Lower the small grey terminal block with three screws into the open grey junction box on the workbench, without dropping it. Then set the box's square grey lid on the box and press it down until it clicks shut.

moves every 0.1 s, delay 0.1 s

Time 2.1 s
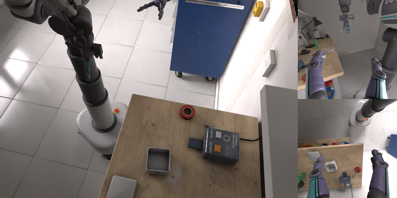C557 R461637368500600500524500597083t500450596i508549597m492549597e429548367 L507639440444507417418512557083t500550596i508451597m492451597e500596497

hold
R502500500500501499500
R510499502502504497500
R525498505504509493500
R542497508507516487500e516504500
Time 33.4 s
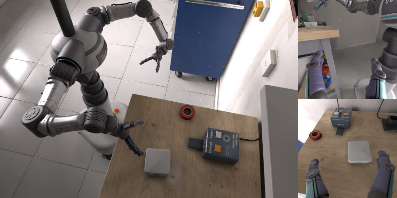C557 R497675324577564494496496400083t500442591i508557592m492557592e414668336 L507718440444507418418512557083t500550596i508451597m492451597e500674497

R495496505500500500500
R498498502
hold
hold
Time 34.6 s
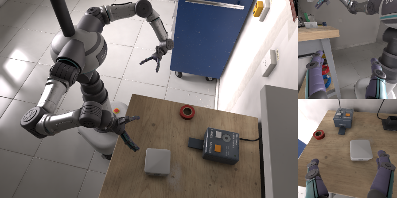C557 R495673327577564494496496400083t500442591i508557592m492557592e413669336 L507718440444507418418512557083t500550596i508451597m492451597e500674497

done
